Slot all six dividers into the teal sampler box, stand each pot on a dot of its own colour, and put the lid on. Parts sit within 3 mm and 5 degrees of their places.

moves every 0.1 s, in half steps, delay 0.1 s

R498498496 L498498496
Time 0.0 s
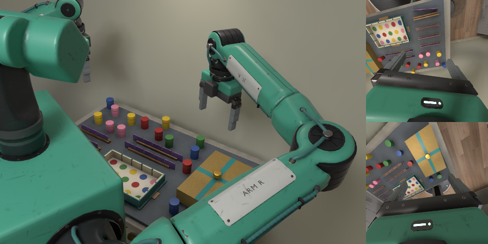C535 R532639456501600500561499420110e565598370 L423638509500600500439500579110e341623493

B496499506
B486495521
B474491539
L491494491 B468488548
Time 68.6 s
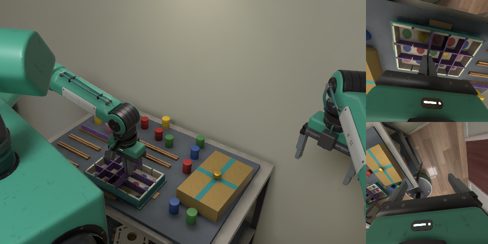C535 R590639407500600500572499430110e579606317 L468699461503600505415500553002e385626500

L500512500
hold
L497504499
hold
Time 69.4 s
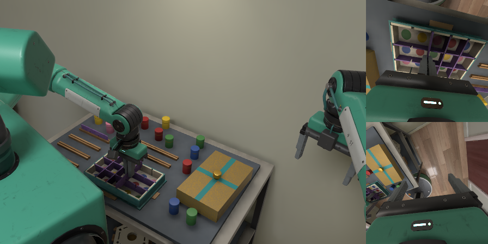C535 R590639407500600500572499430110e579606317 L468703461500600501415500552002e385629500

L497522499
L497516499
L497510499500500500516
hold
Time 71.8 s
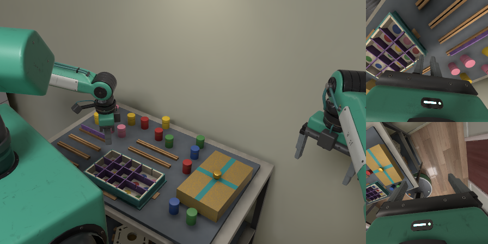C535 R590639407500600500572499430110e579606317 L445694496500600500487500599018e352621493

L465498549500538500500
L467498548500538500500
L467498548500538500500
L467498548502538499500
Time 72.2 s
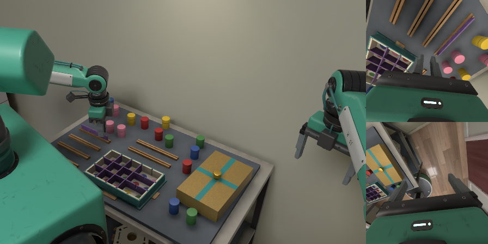C535 R590639407500600500572499430110e579606317 L439694505500600500511500599018e348621491

L467500548502538499500
L464502547501538502500e487496495
L466502546501538502500e489494496
L472504539500532500500
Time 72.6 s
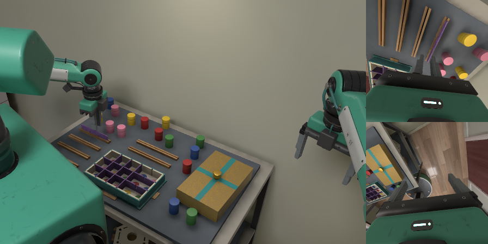C535 R590639407501600500572499430110e579606317 L431694516500600500541500591018e343621488

L480508529500526500500
L488510517502516499500
L494508507
L496504502500502500500
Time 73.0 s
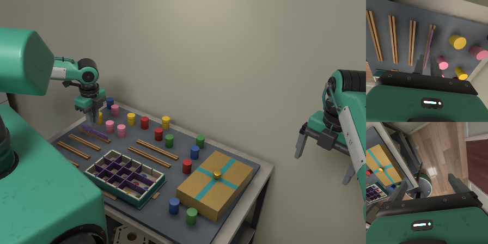C535 R590639407501600499572499430110e579606317 L428697521501600500552499585018e342621488

L499500498
hold
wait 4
L501496497
hold
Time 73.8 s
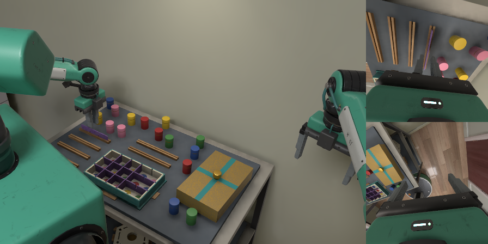C535 R590639407501600499572499430110e579606317 L428697521500600500553500585018e342621488

hold
hold
L501516497
L502532499
L500542500501502502500
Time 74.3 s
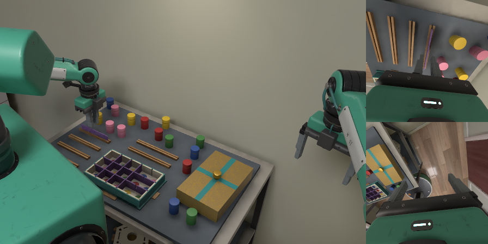C535 R590639407501600500572499430110e579606317 L428698521500600500553500585018e342622488

L500538500
L499528498502500499500
L499518498
hold
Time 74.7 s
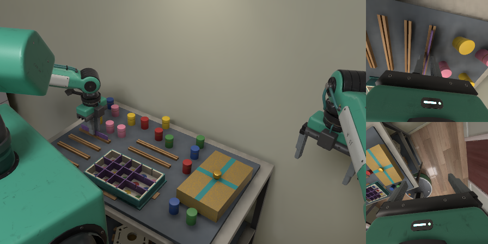C535 R590639407500600499572499430110e579606317 L428706521500600501553499585018e344624489

hold
hold
L501498497500500500482
hold
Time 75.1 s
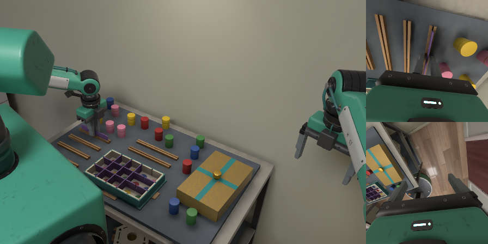C535 R590639407501600499572499430110e579606317 L428707521500600501553499585018e344624489

L499498498
hold
L499486498
L499466498
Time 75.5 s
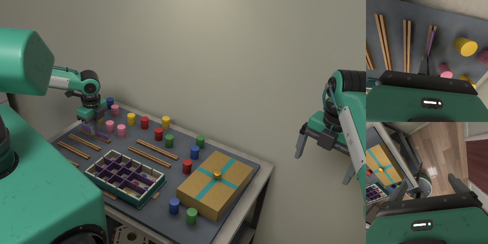C535 R590639407501600499572499430110e579606317 L428706521500600500553500585002e344624489

L506446489500506500500
L517434475500516500500
L527440462500526500500e510484507
L535458451499534498500e518486510
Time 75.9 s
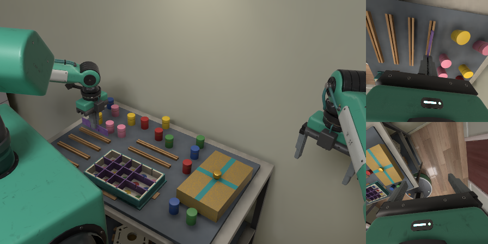C535 R590639407501600499572499430110e579606317 L431695517500600501561499579002e343621489

L539476445497538499500
L542490442497538499500
L542494442497538499500
L541498440499538498500
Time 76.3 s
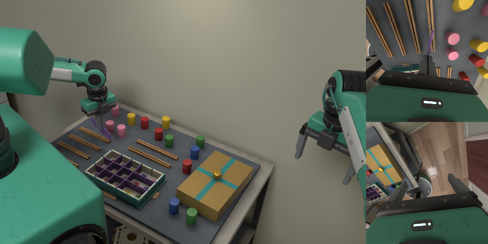C535 R590639407500600499572499430110e579606317 L439692507501600499578500562002e347620490

L541498440499538498500
L542498442497536499500e541498519
L540498442497536499500e545496517
L542498442497538499500e547498516
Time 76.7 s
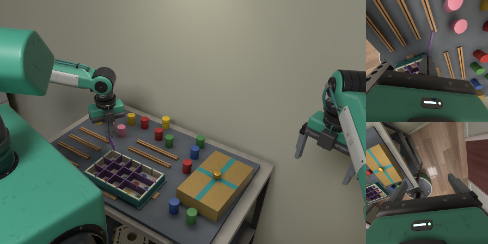C535 R590639407501600499572499430110e579606317 L448692495501600498592500539002e353620493

L540498442500538500500e551500516
L539498441500538500500e553500516
L539498441497538499500e555500515
L541498440497538499500
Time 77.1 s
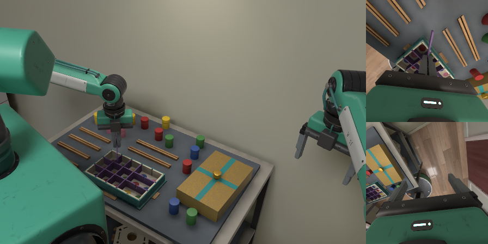C535 R590639407501600500572499430110e579606317 L456692484500600497599500512002e363620497

L540498442497538499500
L540498442497538499500
L540500442498538501500
L540500442498538501500
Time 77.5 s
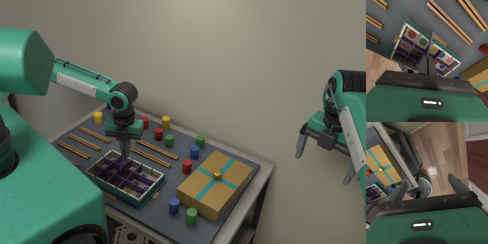C535 R590639407501600499572499430110e579606317 L466692470499600495598500481002e378621500

L540500442497536499500e571498505
L540500442497536499500
L535504447500534500500
L529508456500530500500
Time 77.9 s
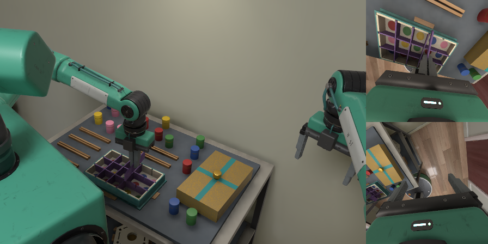C535 R590639407500600500572499430110e579606317 L474693459497600495590500456002e392621500

L519510469500520500500
L510510484497510499500
L502508495499504498500
hold
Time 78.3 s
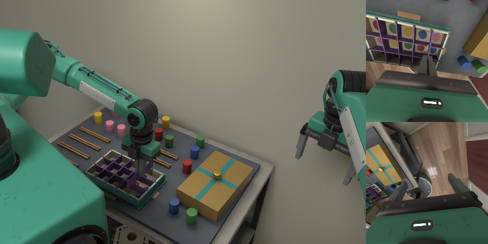C535 R590639407500600500572499430110e579606317 L478695455497600494585500448002e397622500

L497498499
hold
hold
L499498498501500502500
L497500499
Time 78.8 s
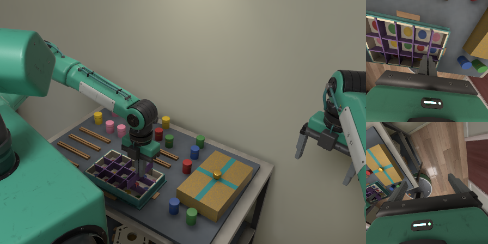C535 R590639407500600500572499430110e579606317 L477695455497600495585499447002e397622500

L497506497
L497512497
L497514497
L497514499
